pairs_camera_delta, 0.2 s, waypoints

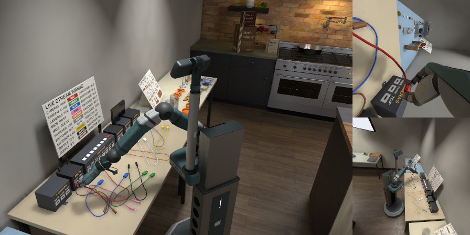R -515 350 1528, -75 40 52, -33 45 -83, 5, tips 15 33 124, 16 63 125, 7 45 62. Base. Camera 2043, 3 -88 -48

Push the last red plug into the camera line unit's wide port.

position x=-34 y=+47 z=-23 rotation rx=+0.9 ry=-3.1 rz=-0.1 grip=-5 thumb thumb_x=+3 thumb_y=+26 thumb_z=-10 index index_x=+5 index_y=-25 index_z=-10 middle middle_x=+0 middle_y=+0 middle_z=+0 | base forward=+0 left=+0 turn_left=+0.0
